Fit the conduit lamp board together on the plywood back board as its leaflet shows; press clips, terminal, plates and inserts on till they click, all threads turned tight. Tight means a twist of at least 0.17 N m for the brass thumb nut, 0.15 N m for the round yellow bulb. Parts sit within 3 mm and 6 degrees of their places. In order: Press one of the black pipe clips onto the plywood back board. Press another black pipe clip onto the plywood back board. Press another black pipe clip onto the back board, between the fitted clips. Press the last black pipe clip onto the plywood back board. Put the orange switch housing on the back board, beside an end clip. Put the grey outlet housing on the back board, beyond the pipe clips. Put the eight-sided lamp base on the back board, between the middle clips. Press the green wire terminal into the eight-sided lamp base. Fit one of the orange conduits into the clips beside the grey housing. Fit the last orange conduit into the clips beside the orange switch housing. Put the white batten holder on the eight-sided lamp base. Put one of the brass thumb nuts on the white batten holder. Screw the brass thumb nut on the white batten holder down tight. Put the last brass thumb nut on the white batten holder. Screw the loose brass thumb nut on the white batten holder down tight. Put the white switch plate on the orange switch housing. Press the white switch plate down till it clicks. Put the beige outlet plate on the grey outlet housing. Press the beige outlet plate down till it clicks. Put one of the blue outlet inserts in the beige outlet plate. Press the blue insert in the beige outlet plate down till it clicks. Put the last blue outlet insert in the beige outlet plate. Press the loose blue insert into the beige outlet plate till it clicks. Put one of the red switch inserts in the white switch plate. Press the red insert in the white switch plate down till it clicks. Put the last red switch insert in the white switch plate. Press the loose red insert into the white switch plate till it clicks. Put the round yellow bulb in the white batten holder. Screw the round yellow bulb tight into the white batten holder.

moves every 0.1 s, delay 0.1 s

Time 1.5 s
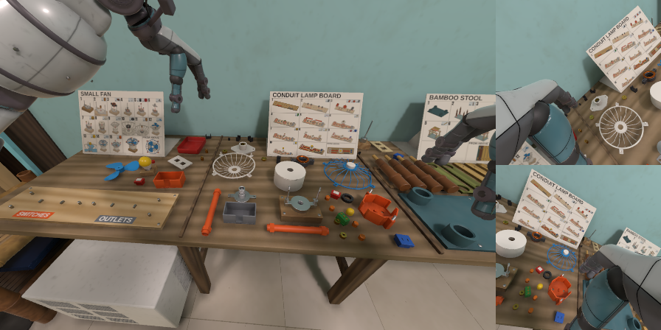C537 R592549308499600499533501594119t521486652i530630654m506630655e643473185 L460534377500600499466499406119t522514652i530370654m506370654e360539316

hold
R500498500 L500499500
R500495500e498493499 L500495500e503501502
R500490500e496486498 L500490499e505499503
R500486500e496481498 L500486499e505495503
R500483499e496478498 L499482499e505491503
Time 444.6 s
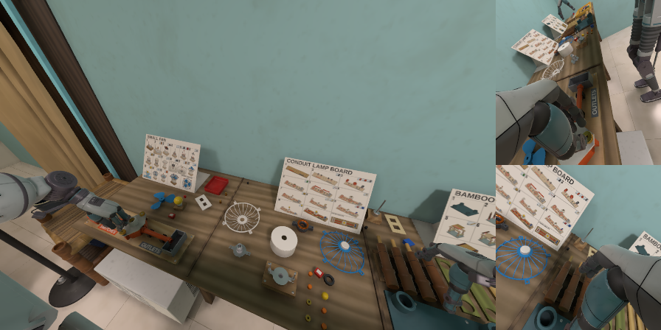C537 R639641301497600493534508594119t521486652i530630654m506630654e663550174 L360659355500600499400500493013t522458653i533425654m509425654e330549262

L500499500501487499500t500501500
L500499499501486500500
L500500499501486500500e498501484
L500500499500487500500
L500500500500492500500
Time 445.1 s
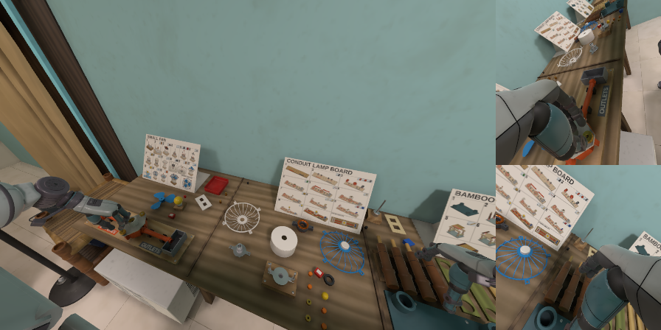C537 R639641301497600493534508594119t521486652i530630654m506630654e663550174 L360659355500600500406500467015t521460653i533424654m509424655e329548254

L500500500501497500500
hold
hold
L500503500m500501500
L500505500t500497500i500504500m500505500
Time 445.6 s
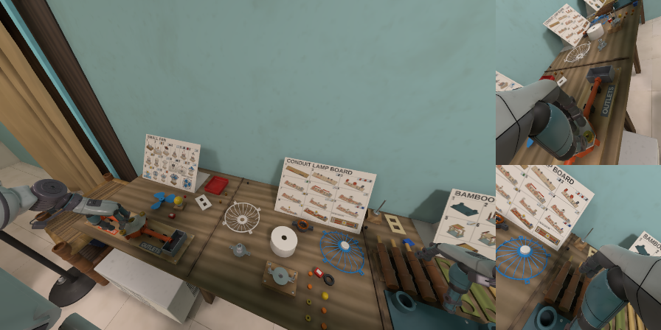C537 R639641301497600493534508594119t521486652i530630654m506630654e663550174 L360659355500600500408500460015t521460653i533424654m509424655e329548252

L500506500t500496500
L500507500i500504500m500506499
L500507500t500497500i500505500m500506499
L500506500t500497500m500505500
L500506500t500497500i500505500m500504500
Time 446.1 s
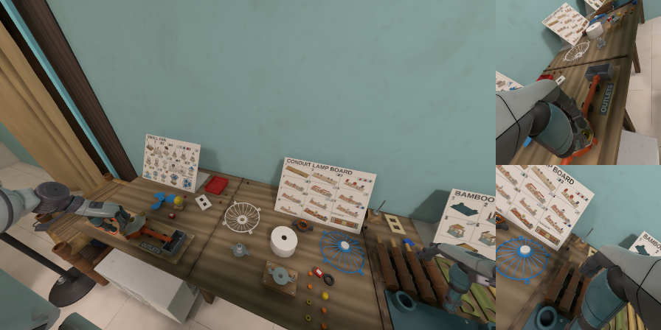C537 R639641301497600493534508594119t521486652i530630654m506630654e663550174 L360662355500600500408500460005t521456653i533429655m509431654e329549254

L500507500t500496500i500505500m500503500
L500509500m500502500
L500510500500504500500t500496500
L500508500500525500500t500498500
L499508500499546501500t500496499i500502500m500502499
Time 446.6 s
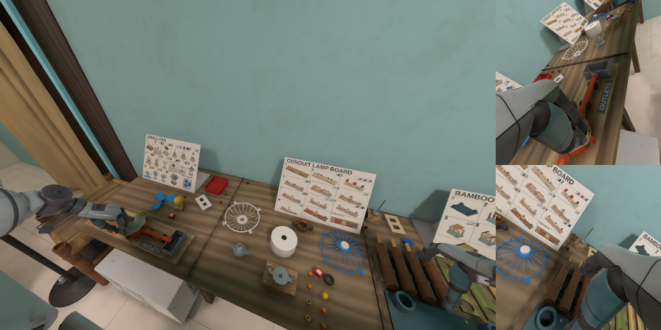C537 R639641301497600493534508594119t521486652i530630654m506630654e663550175 L360665356500600501406500467000t522451653i533437654m509435654e329550261

L499508502499556501500t500495499i500502500m500503499
L499507503499559502500t500497499i500499500m500502499
L498507502499559502500i500499500m500501500
L498508502499559502500
L499508502499559502500
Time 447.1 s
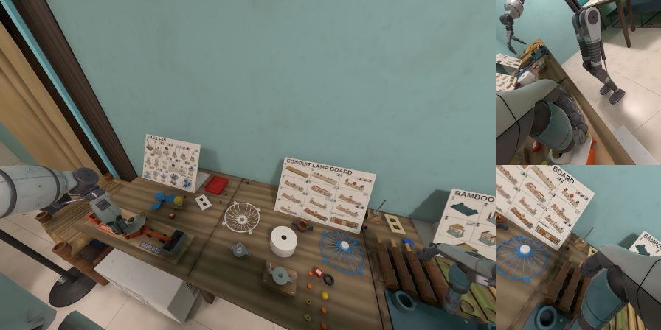C537 R639642301497600493534508594119t521486652i530630654m506630654e663550174 L360665356501600501425500566000t521451653i533438654m509437654e337551287

L498506503499555502500
L498502503499535502500
L498497502500509502500
L499497500500478501500t501497499
L499498498500453500500
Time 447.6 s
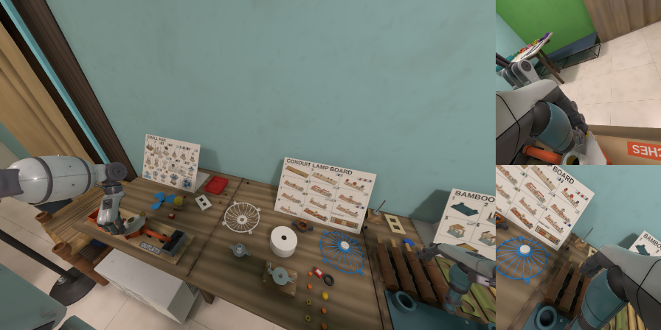C537 R639641300497600493534508594119t521486652i530630654m506630654e663550174 L360664356500600500472500596000t521451653i533437654m509437654e339551291

L499499497500443500500
Re501500500 L499499498501441500500e484501458
L499499498501441499500
L500500499502436498500
L498499497502439498500
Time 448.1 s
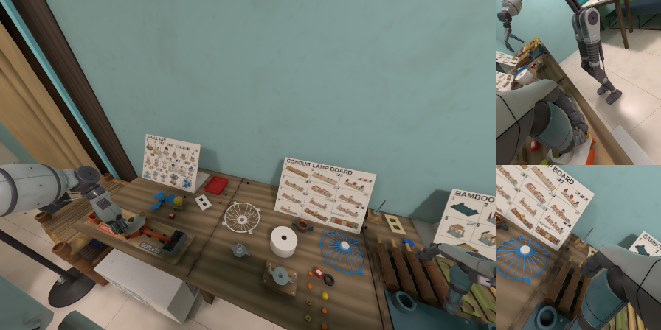C537 R639641300497600493534508594119t521486652i530630654m506630654e663549173 L360664355498600499403499523000t521451653i533437654m509437654e331551270

L499499497502445498500e489499441
L500504498502465498500
L501508499502492499500
L501509501501523500500
L500507502500546500500
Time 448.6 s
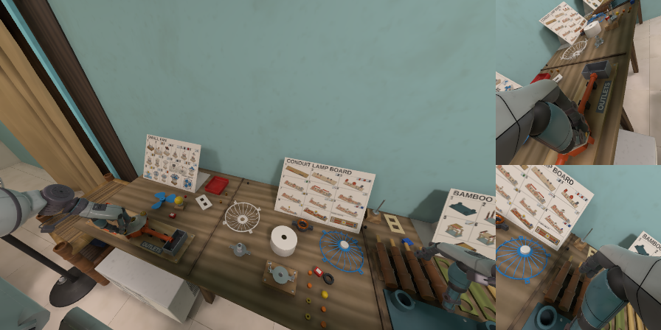C537 R639642302497600493534508594119t521486652i530630654m506630654e663551175 L360666356500600499407500462000t521451653i533438654m509437654e329551258

L499507503499557500500
L499507503499559501500
L499507503500559502500
L499507503500559502500
L499507503499559502500
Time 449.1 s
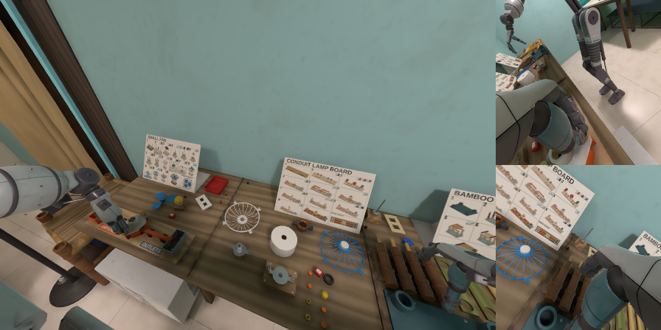C537 R639642301497600493534508594119t521486652i530630654m506630654e663551175 L360666356501600501418500557000t521451653i533438654m509437654e335551283

L499507503499555502500
L499502503499535501500
L499497503500509501500
L499497501500478501500
L499498498500454500500
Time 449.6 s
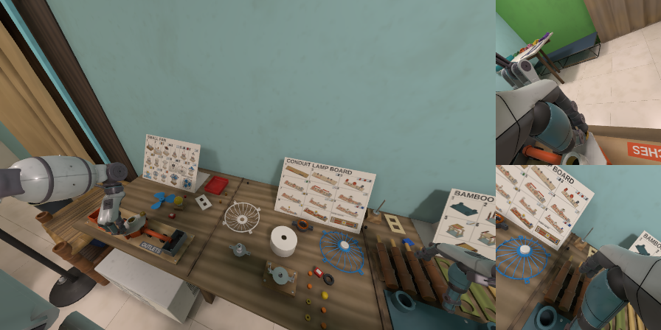C537 R639642301497600493534508594119t521486652i530630654m506630654e663551174 L360665356500600500477500597000t521451653i533437654m509437654e340551293

L498499497500443499500e487501468
L498499498501441499500
L499500498501441499500e482504449
L499498499502441499500
L500500497502439498500
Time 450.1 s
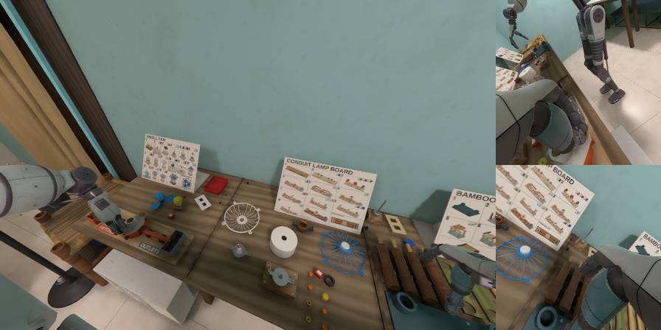C537 R639640301497600493534507594119t521486652i530630654m506630654e663549173 L360664356499600499403499524000t521451653i533437654m509437654e332551270

L499501495501445498500
L499503498502466499500
L500508500502492499500e499504490
L501508502501523499500
L500507502500547500500
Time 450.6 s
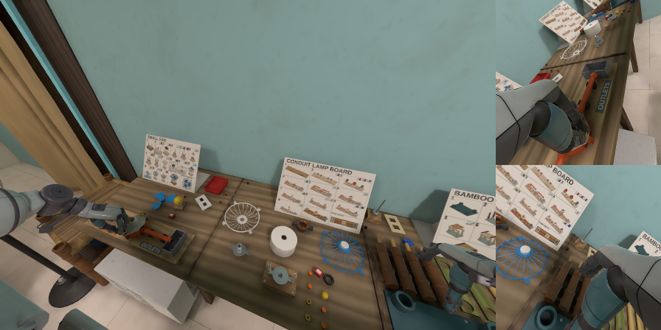C537 R639641301497600493534508594119t521486652i530630654m506630654e663550175 L360665355500600499407500462000t521451653i533439654m509437654e329551257

L499507503500557501500
L499507502500559501500
L499507502499559501500
L499507503499559502500
L499507503499559502500
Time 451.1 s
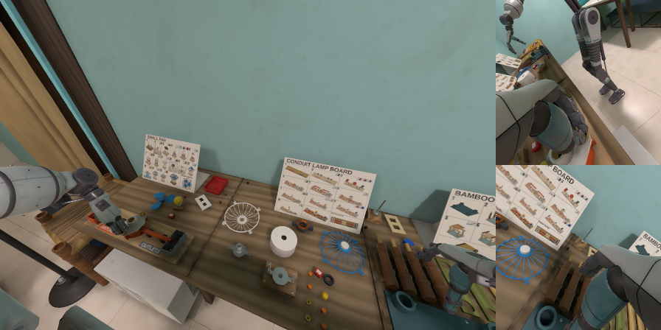C537 R639641301497600493534508594119t521486652i530630654m506630654e663550174 L360665355501600501418500557000t521451653i533438654m509437654e335551282

L499507503499555502500
L499502503499535502500
L499498502500510501500
L499497501500485500500
L499498499500468500500
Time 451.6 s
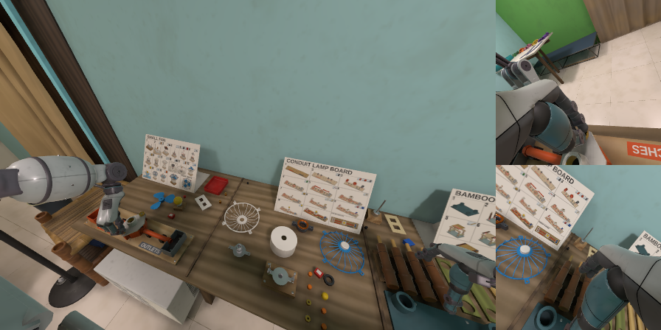C537 R639641300497600493534508594119t521486652i530630654m506630654e663550173 L360664356500600500474500597000t521451653i533437654m509437654e339551292

L499499498500460500500
L499499498501451500500
L500499498501445499500e485499460
L499499497501442498500e483501450
L499499498501441498500
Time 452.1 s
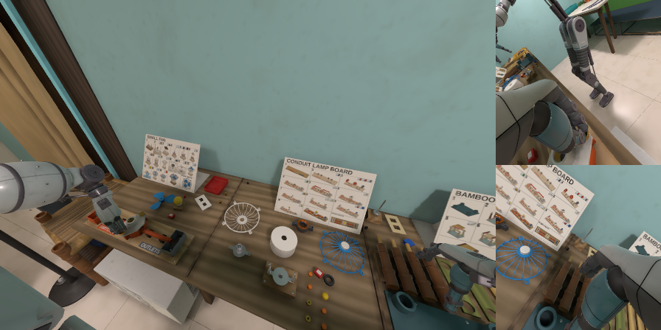C537 R639641300497600493534508594119t521486652i530630654m506630654e663549173 L360664355498600499409499542000t521451653i533437654m509437654e333550275

L499498498502441499500
L498502496501447499500e490498444
L500504498502468498500
L501508500502495499500
L500509501501526500500
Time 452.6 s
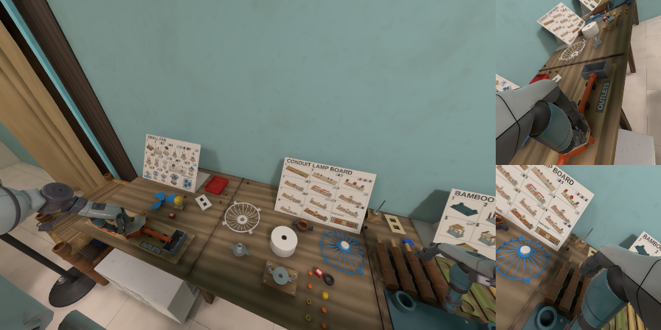C537 R639641301497600493534507594119t521486652i530630654m506630654e663550175 L360665356500600499408499461000t521451653i533437654m509437654e329550257

L499507502501548500500
L499507503500557500500
L499507503499559501500
L499507503499560502500
L499507503499560502500
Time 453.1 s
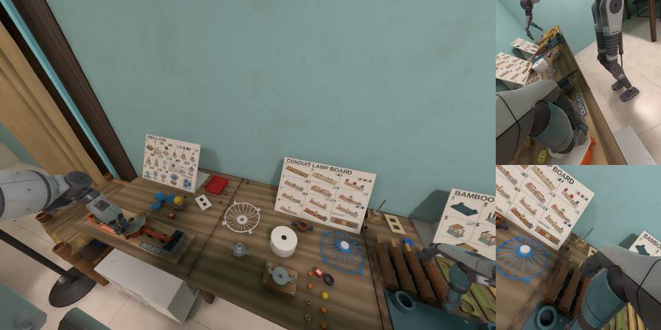C537 R639641301497600493534508594119t521486652i530630654m506630654e663550174 L360665356501600501413501549000t521451653i533438654m509437654e335551283

L499507503500559502500
L499506503500553502500
L499502503499532501500
L499497503499511501500
L499497501500502501500
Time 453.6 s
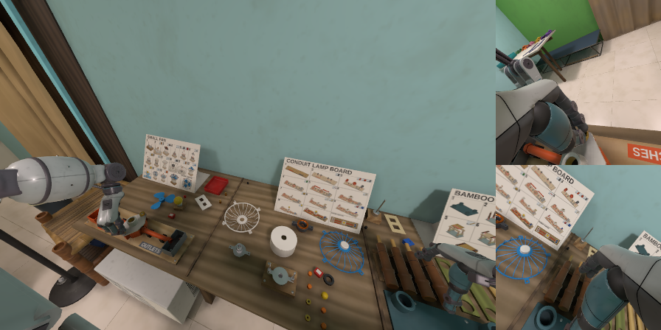C537 R639641301497600493534508594119t521486652i530630654m506630654e663550174 L360665356501600500478501598000t521451653i533437654m509437654e340551293

hold
hold
hold
L500500500500476500500
L500500499500451500500
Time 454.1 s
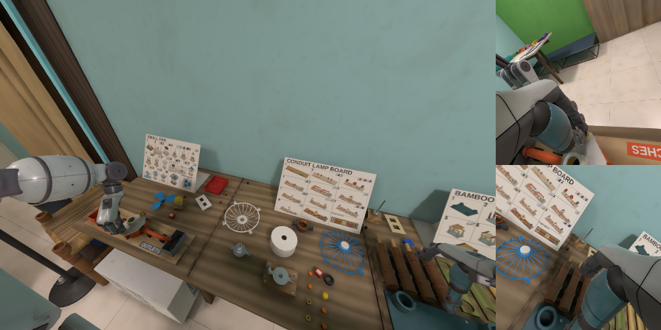C537 R639641301497600493534508594119t521486652i530630654m506630654e663550174 L360664356500600500475500597000t521451653i533437654m509437654e339551292

L498500498500442499500
Re501500500 L498500498501441499500e484502458
L498499498501441499500
L501499498502435498500
L499499497502438498500
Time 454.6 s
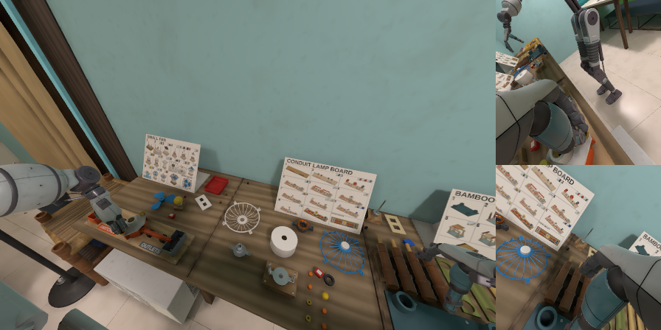C537 R639641300497600493534508594119t521486652i530630654m506630654e663550174 L360664356498600499407499536000t521451653i533437654m509437654e334551276

L499500497502445498500e490499443
L500504499502466499500
L500508500502492499500
L501507502501523499500
L500507502500546500500
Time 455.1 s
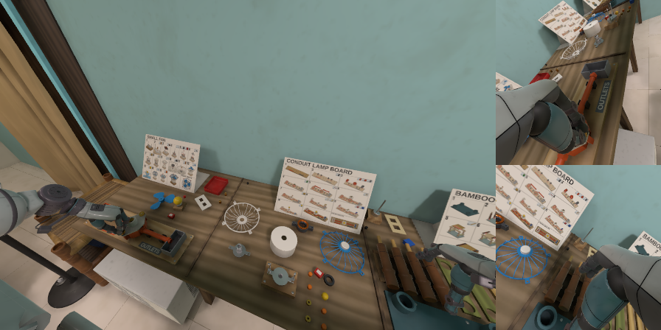C537 R639640300497600493534507594119t521486652i530630654m506630654e663549174 L360665355500600499406500467000t521451653i533438654m509437654e329551260

L500507503500557500500
L499507503500559501500
L499507503499559501500
L499507502499559502500
L499507503499559502500
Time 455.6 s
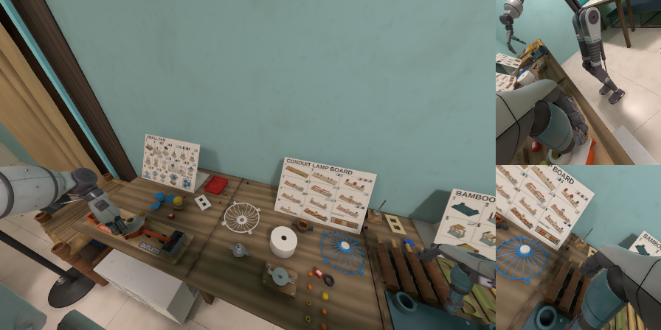C537 R639641300497600493534508594119t521486652i530630654m506630654e663549174 L360665355501600501425500566000t521451653i533438654m509437654e336551286

L499507503499555502500e513498530
L499502503500535501500
L499497503500510501500
L499497500499485501500
L500498499500468500500
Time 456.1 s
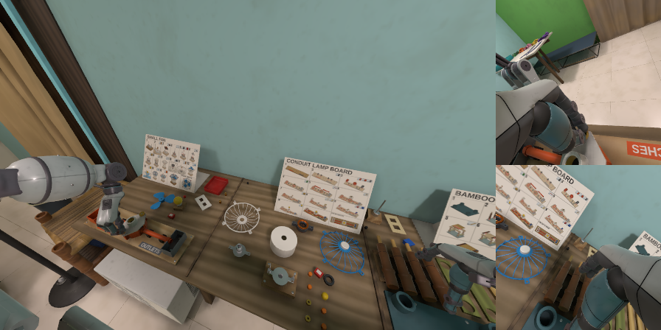C537 R639641300497600492534508594119t521486652i530630654m506630654e663550173 L360664356500600500474500597000t521451653i533437654m509437654e339551292

L500499498501459500500
L499499498501451500500
L499499498500445499500
L498500498501442498500
L498500498502441498500e484500444
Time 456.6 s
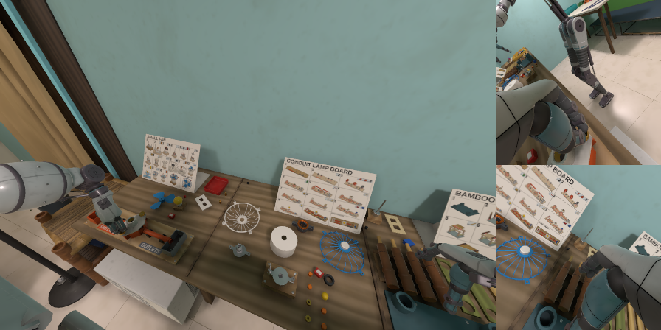C537 R639641300497600493534508594119t521486652i530630654m506630654e663549174 L360664356498600499409499542000t521451653i533437654m509437654e333550276

L499499497502441499500
L500499497502447499500
L500503498502468498500
L500508500502495498500
L500508502501525499500
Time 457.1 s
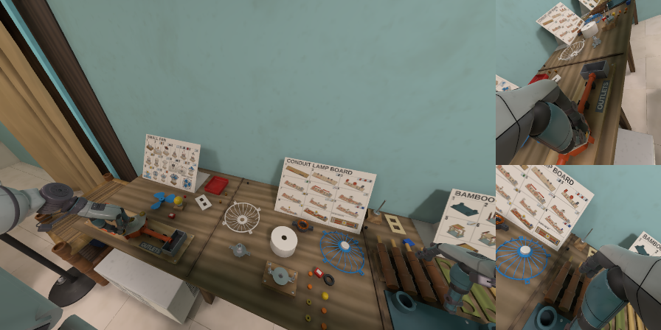C537 R639641301497600493534508594119t521486652i530630654m506630654e663550175 L360665355500600499408499461000t521451653i533438654m509437654e329549258

L499507502500548500500
L499507503500558501500
L499507503500559501500
L499507503499559502500
L499508503499559502500i500501500m500501499
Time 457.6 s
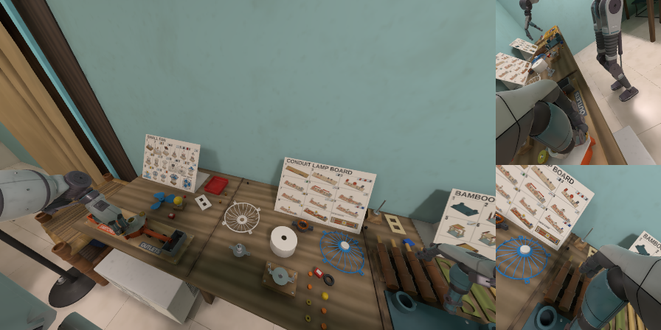C537 R639641300497600493534508594119t521486652i530630654m506630654e663550174 L360665355501600501413501550000t521451653i533438654m509437654e335550283

L500508503499559502500
L500506503500554502500i500499500
L499501503500532501500t501494499i500500499
L499498503500505501500t501493498m499502499
L499497501500475500500t501493498i499503499
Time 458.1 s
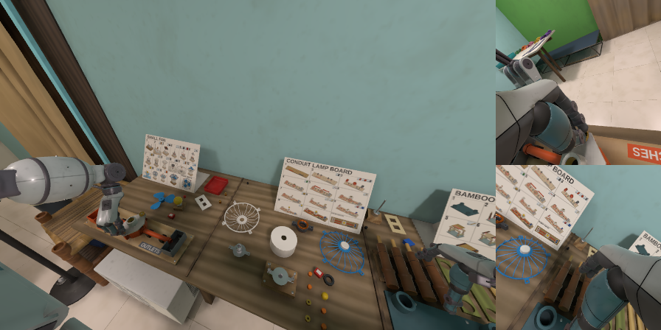C537 R639641300497600493534508594119t521486652i530630654m506630654e663549174 L360665356500600500477500597000t521450653i533437654m509437654e339551292

L500498498500453500500t501493497m499503498
L499499497500443500500t501492497i499504499m500504498
Re500501500 L499499497501441499500t501491497e484500458
L498499498501441498500i499505498
L500500498501436498500t501494498i499503499m500503499
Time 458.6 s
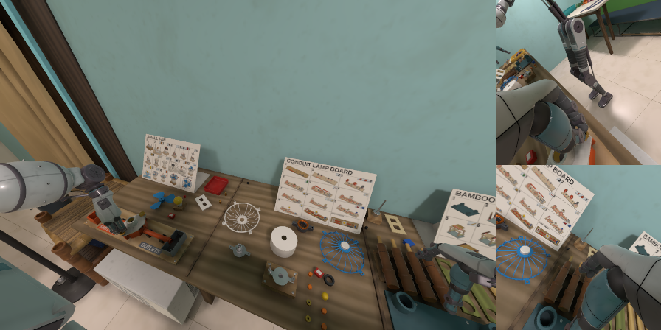C537 R639641300497600493534508594119t521486652i530630654m506630654e663550174 L360664356498600500411499546000t521449652i533437654m509437654e333550276

L498500496501439498500t500499500i500501500m500501500e485503435
L499499497502447499500e490499442
L500504498503468499500i500501500
L500510498502495499500
L501507503501526499500
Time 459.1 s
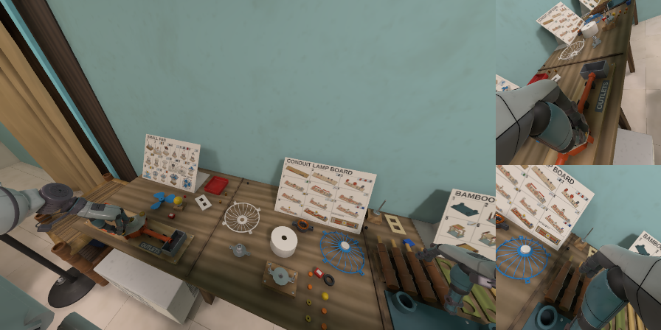C537 R639641300497600493534508594119t521486652i530630654m506630654e663548174 L359665354499600499408499461000t521450653i533438654m509437654e329550256

L500507503500548500500t501498499i500498500m499500500
L500507503500557500500
L499507503500559501500
L499507503500560502500t500498499
L499507503499560502500t501495499i500501500m500502499
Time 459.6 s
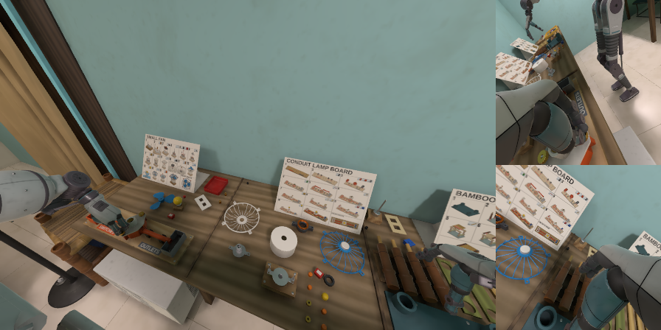C537 R639641300497600493534508594119t521486652i530630654m506630654e663549174 L360665355501600501413500549000t521450653i533437654m508437654e335551282

L500508503499559502500t501494499
L499506503499553502500t501493498i499502499m500503498e512498528
L499502503500532501500t501492497i499503499
L499498502500508501500t501491497
L499497499499484501500t501491497i499504498m500504498
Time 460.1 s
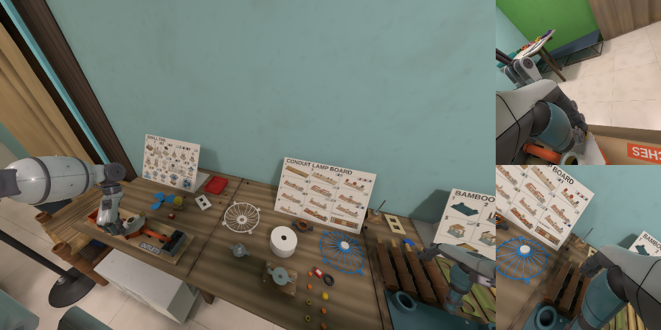C537 R639641300497600493534508594119t521486652i530630654m506630654e663550174 L360665356501600501477500597000t521449652i533437654m508437653e339551293

L500497499500468500500t501490497i499505498
L500499498500461500500
L499500498501452499500t502489496m499505498
L499500498501445499500t502488496i498506498
L498499498501442499500t502487495m499506497
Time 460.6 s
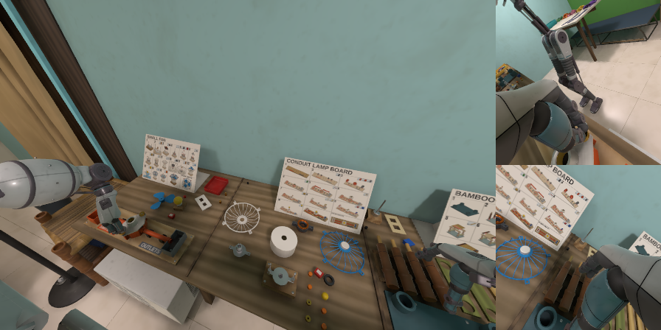C537 R639641300497600493534508594119t521486652i530630654m506630654e663549174 L360665356499600500427499568000t521448652i534437654m509437654e336551285

L499499497501442498500t501495498i499503499m500503499
L499498497502441498500t501500500i500501500m501500500e486498439
L499499498502447499500t500501500i501500500
L500504498502468499500
L500508500502495499500m499500500
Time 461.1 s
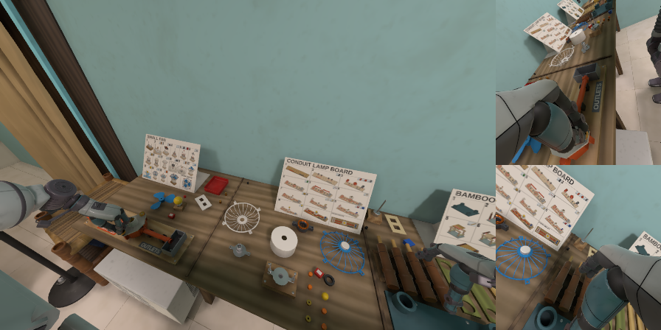C537 R639641300497600493534508594119t521486652i530630654m506630654e663549174 L360664355499600498405498469000t521450653i534437655m509437654e329549259

L500508502501526499500i499500500
L500508502500548500500t500498499
L499507503500557501500i500499500
L498507503500559501500i501500500m501502499
L499508503499560501500t501495499i500501500
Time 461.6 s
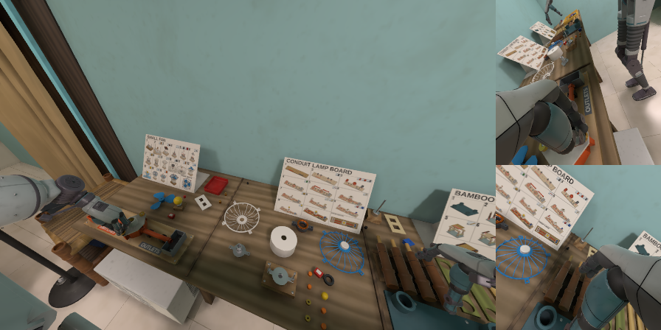C537 R639641300497600493534508594119t521486652i530630654m506630654e663550174 L360665355500600501402500518000t521450652i533438654m508437654e332550272

L499508503499560502500t501494499i499502500m500502499
L499508503500559502500t501492498i499502499m499502499
L500506504500553501500m499503499
L500502503499532501500t501491497m500503498
L500498503500511501500t501491497i499504499m500504498
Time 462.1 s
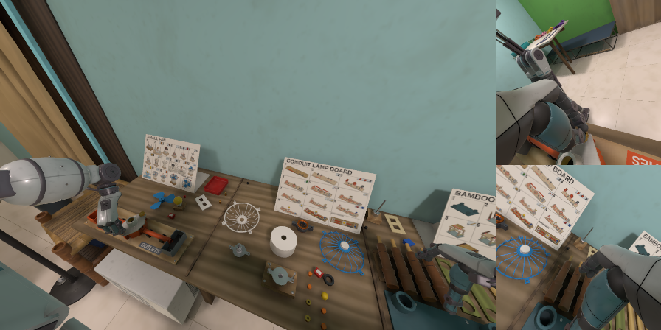C537 R639641300497600493534508594119t521486652i530630654m506630654e663550174 L359665356501600500469500595000t521449653i534437654m508437654e339551292

L500497502t501490497
L500497500500501501500i498505498m499505498
Lt501489496i498506497
Lt502488495m499506497
L500501500500494500500t502487495m500506497
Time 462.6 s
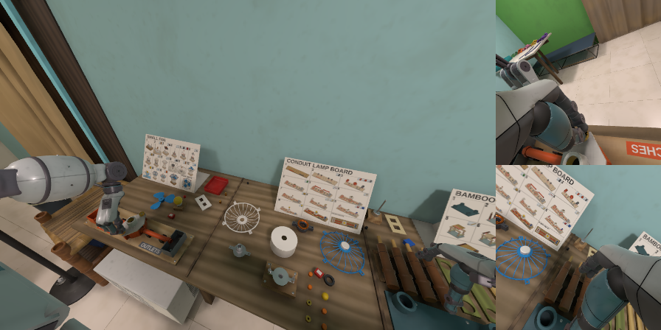C537 R639641300497600493534508594119t521486652i530630654m506630654e663549174 L360664356500600500479500598000t521448652i533437654m508437654e339551293

L500501499500473500500t502487495i498507498
L499501498500452499500t502486495
L498500498501443499500t501494498i499504499m499503499
Re500501500 L498499498501441499500t501501500i501500500m499499500e485499459
L499499497501441498500i501499500
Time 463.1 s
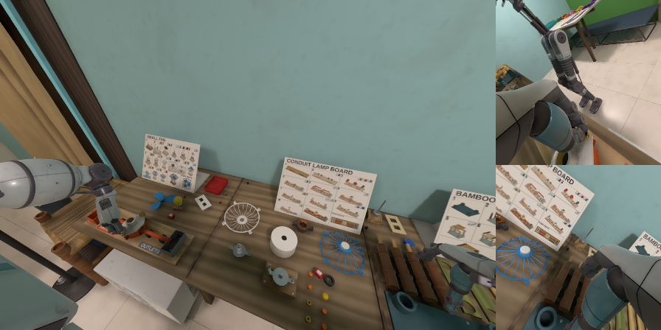C537 R639641300497600493534508594119t521486652i530630654m506630654e663549173 L360664355498600500421499561000t521448652i533437655m509437654e335550281

L501500498501437498500e483502439
L499500497501439498500
L499500498502447498500
L499504498502468499500i500501500
L500508499502495499500
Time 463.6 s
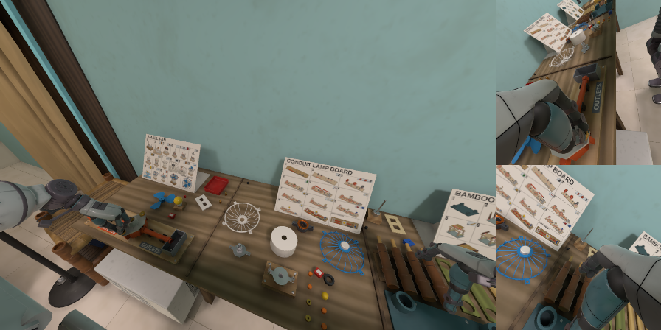C537 R639641301497600493534508594119t521486652i530630654m506630654e663550174 L360665355499600498407499464000t522449652i534436655m508436654e329549257

L501508502502525500500m501501500
L500508502501548500500i500499500
L499508503499558500500
L499507503499559501500
L499507503500559502500t501495499i500501500m500503499
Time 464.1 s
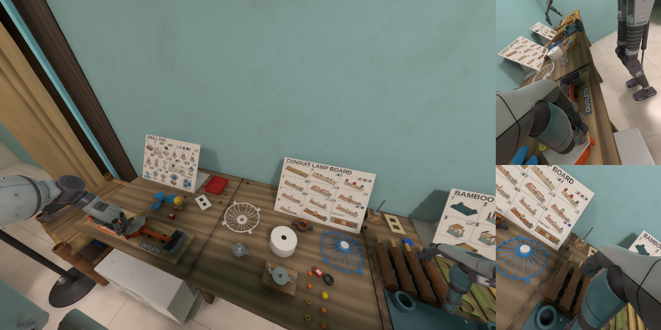C537 R639641301497600493534508594119t521486652i530630654m506630654e663550174 L360665355501600500404501530000t521450653i534438654m509437654e333551278

L499508503500559502500i500501500m500502499
L499508503499559502500t501494498i499502499
L499507504499554502500t501493498m499502499
L500502503500533501500t501492498i499502499
L500498502500506500500t501492498i499504499m499503498
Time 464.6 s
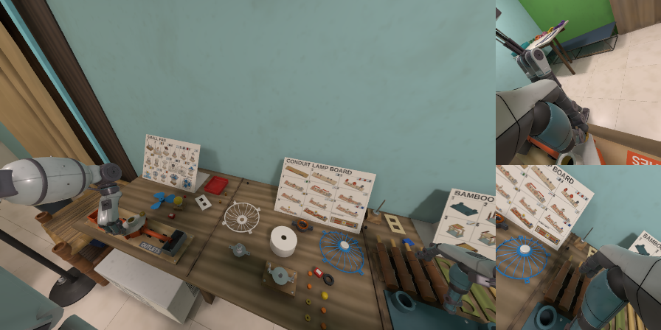C537 R639641300497600493534508594119t521486652i530630654m506630654e663550174 L360665356500600500475500597000t522449652i534437654m509437654e339551293

L499497501500475500500t501491497m500504498
L499498499500452500500t501491497i498505498
L499499497500443500500t501490496m500505497
Re500501501 L499499497501441499500t501489496i498506497e484501457
L499499498501441499500t502488495m499506497
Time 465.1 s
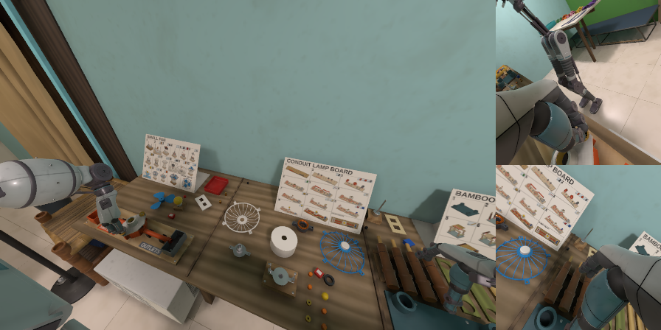C537 R639641300497600493534508594119t521486652i530630654m506630654e663550174 L360664356499600499421499561000t521448652i533437654m509437654e335550282

L500500498502436498500t502487495i499507497
L499500496502439498500t501491497i499505498m499504498e485502434
L499500497502447499500t500499500i500501500m500501500e490501443
L500504498502468499500t500501500i500499500m500499500
L500508499502495499500
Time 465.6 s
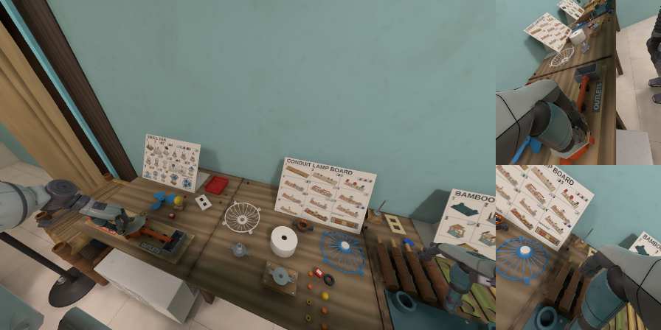C537 R639641300497600493534508594119t521486652i530630654m506630654e663549174 L360665355499600498407498463000t521448652i534436654m509437654e329550256

L501508502501526499500
L500507503500548500500
L499507503500557500500
L499507503500560501500t500496499i500501501m500503500
L500507503499560501500
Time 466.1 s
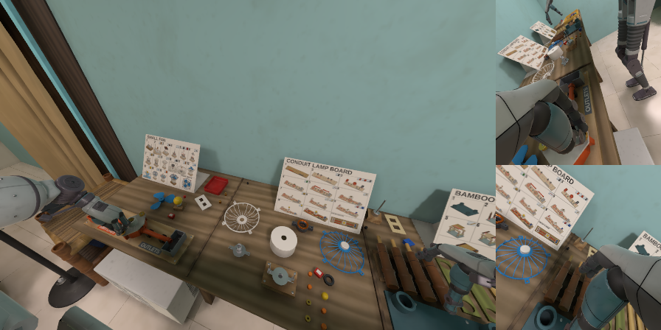C537 R639641300497600493534508594119t521486652i530630654m506630654e663549174 L360665355501600501404501529000t521450652i533437653m509436654e333551277

L500508503499559502500i500502500
L500508503500559502500t501494498
L499507503500554501500t501495499m500502499
L499502503499533501500t501494499m500501499
L499498503500507501500t501494498i499501499
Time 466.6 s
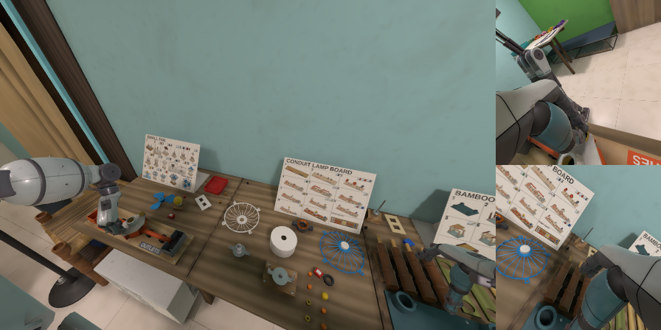C537 R639641300497600493534508594119t521486652i530630654m506630654e663549174 L360665355501600500475500597000t521450653i534438654m509438654e339551293

L499497501500483501500
L499498498500467500500t501493498i499502499m499503498
L500499498500459500500t501492498i499504499m499504498
L499499498501451499500t501491497i499504498
L499500498501445499500t501495498i499503499m500502499
